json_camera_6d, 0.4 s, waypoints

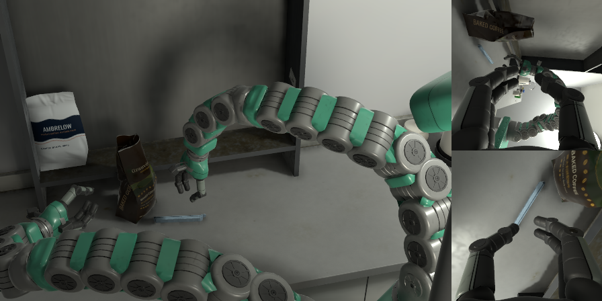R -105 119 1912, -19 73 66, -62 -61 50, 24, tips 0 -21 145, 12 20 146, -12 20 147. L -335 119 1654, 53 -39 75, 6 -87 -50, 25, tips 0 22 146, 12 -21 147, -12 -21 147. Camera 1312, -1 -82 -58
{"right": {"position": [-0.105, 0.119, 1.912], "rotation": [-0.764, 0.312, -0.565, -0.616, -0.612, 0.496], "gripper": 0.024, "thumb": [0.000, -0.021, 0.145], "index": [0.012, 0.020, 0.146], "middle": [-0.012, 0.020, 0.147]}, "left": {"position": [-0.335, 0.119, 1.654], "rotation": [-0.844, -0.307, 0.441, 0.056, -0.866, -0.496], "gripper": 0.025, "thumb": [0.000, 0.022, 0.146], "index": [0.012, -0.021, 0.147], "middle": [-0.012, -0.021, 0.147]}}

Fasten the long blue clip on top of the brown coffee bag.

{"right": {"position": [-0.100, 0.145, 1.936], "rotation": [-0.965, 0.084, -0.248, -0.243, -0.643, 0.726], "gripper": 0.026, "thumb": [0.000, -0.022, 0.145], "index": [0.012, 0.020, 0.146], "middle": [-0.012, 0.020, 0.147]}, "left": {"position": [-0.335, 0.119, 1.654], "rotation": [-0.844, -0.307, 0.441, 0.055, -0.866, -0.497], "gripper": 0.026, "thumb": [0.000, 0.022, 0.146], "index": [0.012, -0.021, 0.147], "middle": [-0.012, -0.021, 0.147]}}
